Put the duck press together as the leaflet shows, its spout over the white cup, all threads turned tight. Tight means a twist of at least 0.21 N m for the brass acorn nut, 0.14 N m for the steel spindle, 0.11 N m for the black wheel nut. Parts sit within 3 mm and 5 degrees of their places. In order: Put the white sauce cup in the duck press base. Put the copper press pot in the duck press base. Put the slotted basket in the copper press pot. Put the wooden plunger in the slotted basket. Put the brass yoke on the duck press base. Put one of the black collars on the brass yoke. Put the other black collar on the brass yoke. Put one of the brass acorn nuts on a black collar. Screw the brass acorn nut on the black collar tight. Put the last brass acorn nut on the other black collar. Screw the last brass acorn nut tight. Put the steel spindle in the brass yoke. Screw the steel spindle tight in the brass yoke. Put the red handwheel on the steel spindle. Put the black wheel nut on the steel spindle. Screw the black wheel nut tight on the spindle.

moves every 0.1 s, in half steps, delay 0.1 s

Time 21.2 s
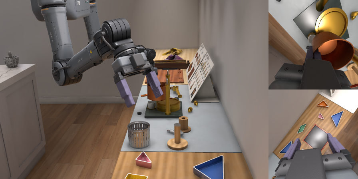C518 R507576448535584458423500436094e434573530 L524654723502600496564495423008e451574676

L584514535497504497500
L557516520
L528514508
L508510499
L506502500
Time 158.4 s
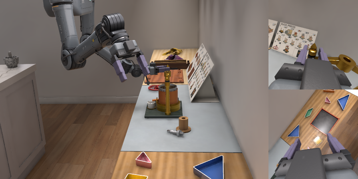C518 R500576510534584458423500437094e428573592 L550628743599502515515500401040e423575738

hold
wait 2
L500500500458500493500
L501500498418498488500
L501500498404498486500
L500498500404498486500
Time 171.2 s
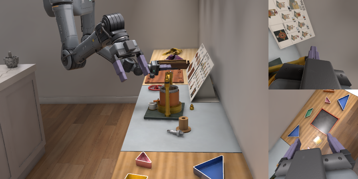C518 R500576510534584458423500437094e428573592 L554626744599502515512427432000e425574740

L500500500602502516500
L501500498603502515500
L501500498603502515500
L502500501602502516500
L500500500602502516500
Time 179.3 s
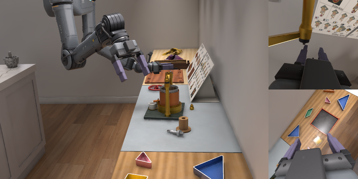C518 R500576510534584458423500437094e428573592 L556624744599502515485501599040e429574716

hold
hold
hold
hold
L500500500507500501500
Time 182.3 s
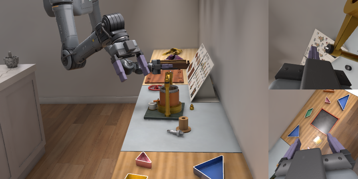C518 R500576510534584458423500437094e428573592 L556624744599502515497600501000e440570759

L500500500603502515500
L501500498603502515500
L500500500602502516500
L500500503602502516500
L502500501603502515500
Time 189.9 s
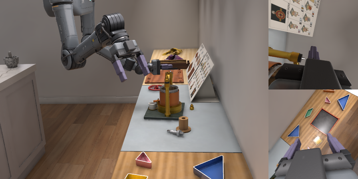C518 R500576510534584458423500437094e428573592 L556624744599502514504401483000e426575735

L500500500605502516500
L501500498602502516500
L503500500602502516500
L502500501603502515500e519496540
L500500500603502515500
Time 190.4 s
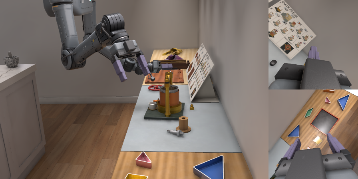C518 R500576510534584458423500437094e428573592 L556625744599502514514462409000e429574745

L500500500605502516500
L500500500605502516500
L502500501603502515500
L500500500603502515500
L501500498603502515500
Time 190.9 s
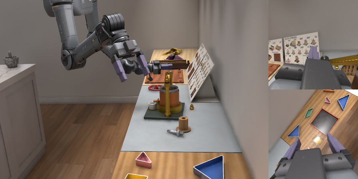C518 R500576510534584458423500437094e428573592 L556625744599502515511558420000e434572753

L500500500603502518500
L500500500603502518500
L500500500603502515500
L500500500603502515500
L502500501603502515500
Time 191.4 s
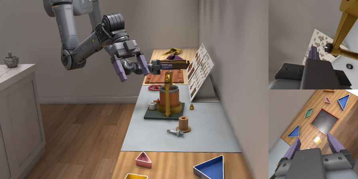C518 R500576510534584458423500437094e428573592 L556625744599502515499600495000e439571757

L502500501598502515500e530490515
L501498498560502510500
hold
L498502499503500500500
hold
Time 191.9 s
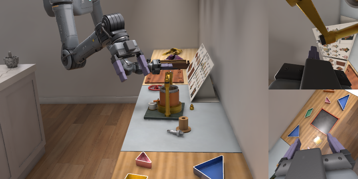C518 R500576510534584458423500437094e428573592 L556625744599502515491586550000e444569760

hold
L502476501
L502454501499500502500
L499448502496500505500
L496454502489500509540
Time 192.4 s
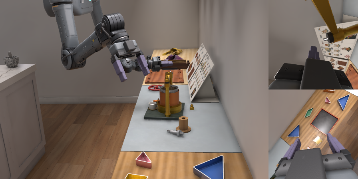C518 R500576510535584458423500437094e428573593 L556617744599504515489586549000e442566768

L492466501483498517540
L486480498478498526540
L481488497475498529540
L479490497477496527539
L476490498477494527500
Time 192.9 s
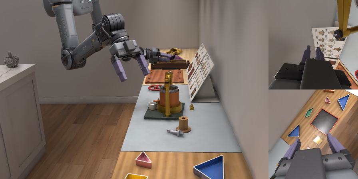C518 R500576510535584458423500437094e428573593 L552611744595529514468590531036e437559781

L474492496475494529500
L474494499478492529500
L474494499479490527500
L479496497482492524500
L484498500487494518500
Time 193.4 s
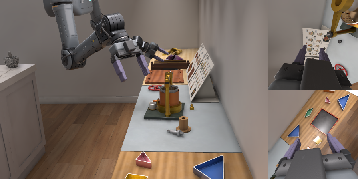C518 R500576510535584458423500437094e428573593 L545609743583555512444582509046e435552789

L490498502494496510500
L494498498495498506500
Le503492508
hold
hold
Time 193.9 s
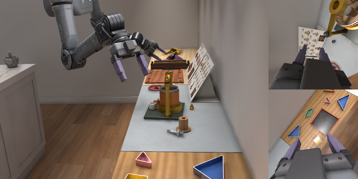C518 R500576510535584458423500437094e428573592 L543609743579560512439579505046e435550791

hold
L500500500 B500501499
B505505493
B514513480
B524522465
B533529453
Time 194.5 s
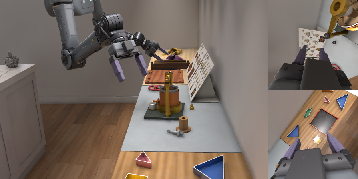C518 R497576510533584457420500440094e429573597 L550609741580560508440579507046e448550795

B539535444
B544538438
B546540435
B545539436
B542536440
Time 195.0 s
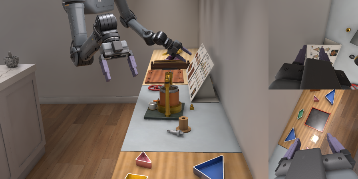C518 R485576512522584450409500459094e439573612 L589609725580560490443580521046e503550800

B537532448
B530526458
B521519470
B511510484
hold
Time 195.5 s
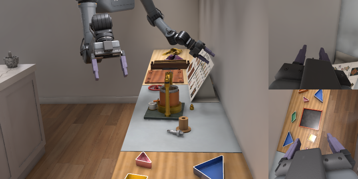C518 R477576514514584447403500475094e446573619 L615609707577560477447580530046e537550796

hold
hold
hold
hold
hold
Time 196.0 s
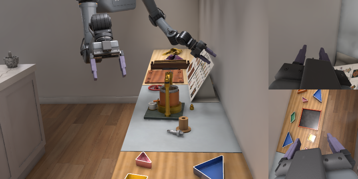C518 R476576514514584447403500475094e446573619 L614609707577560477447579530046e536550796

L492520503499498507500
L482544508498494517500
L472566511496490526500
L467580514495488533500
L464584514495486533500
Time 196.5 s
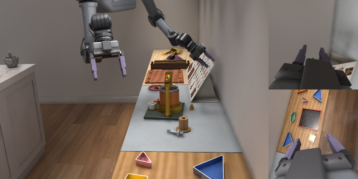C518 R476576514514584447403500475094e446573619 L610620708568570480434571525046e533553795

L464584514497484534500
L463584513498484536500
L463584513498484533500
L463584513500484531500
L463584513501484533500
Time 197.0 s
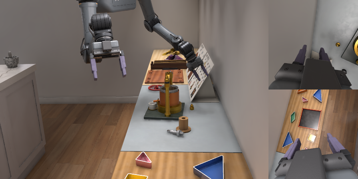C518 R476576514514584447403500475094e446573619 L601641712548587486414550513046e527559789

L466582513503482534500
L467582511503482534500
L465582510504482532500
L465582510505482531500
L468578510507482529500
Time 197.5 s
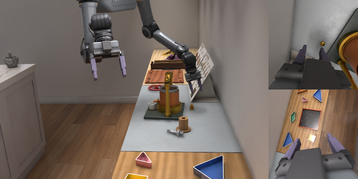C518 R476576514514584447403500475094e446573619 L590667716518598495402518497046e524569770

L472568508506484526500
L479548506506488518500
L488530505504492511500
L495514503
hold
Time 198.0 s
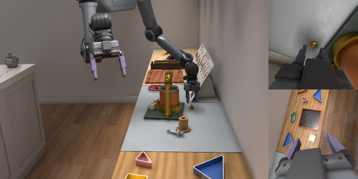C518 R476576514513584447403500475094e446573619 L584681717501600500401500486046e528571759

hold
L500518500
L500534500
L501538498
L500534500
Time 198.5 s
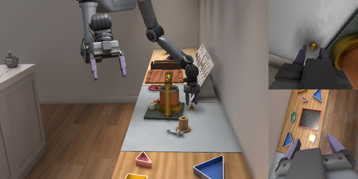C518 R476576514514584447403500475094e446573619 L584686717500600500401500485046e532571755

L500528500
L500522497
L500512500
hold
hold
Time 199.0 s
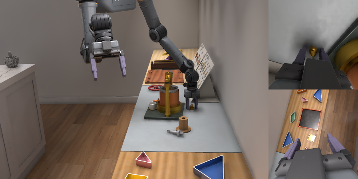C518 R476576514514584447403500475094e446573619 L584692717500600500401500485046e535570751

L500500500502500501460
L501500498502500501460
L501500498500500500460
hold
hold
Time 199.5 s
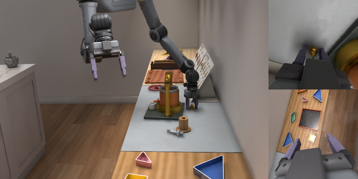C518 R476576514514584447403500475094e446573619 L584692717500600500401500485038e535570750

L500500500500500500469
hold
hold
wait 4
L500476500
L500450500
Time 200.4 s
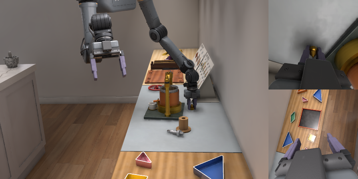C518 R476576514514584447403500475094e446573619 L584690717500600500401500485027e534571752

L500434503
L502428501e462504538
L502450501
L498480499
L500494497
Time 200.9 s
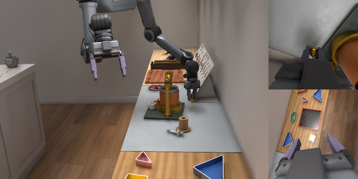C518 R476576514514584447403500475094e446573619 L584676717500600500401500486027e526571761

hold
hold
B500500501
B500500509
B500500523
B500500538
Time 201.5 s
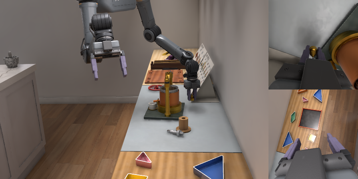C518 R480576514515584448404500473094e448573618 L584676719500600500401500484027e524571762

B500500551
B500501561
B500501567
B500501568
B500501566
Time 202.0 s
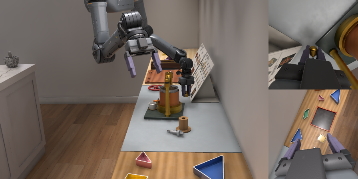C518 R519577521526584452412500453094e467573616 L576676745500600500407500463027e507571774

B500500560
B500500550
B501500536
B501500521
hold
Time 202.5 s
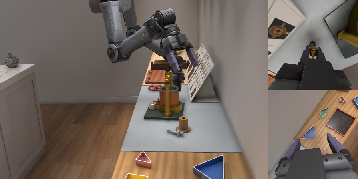C518 R550577534534584457422500438094e479573617 L566676764500600500416500446027e495571779

hold
hold
hold
hold
L503484497500492500500
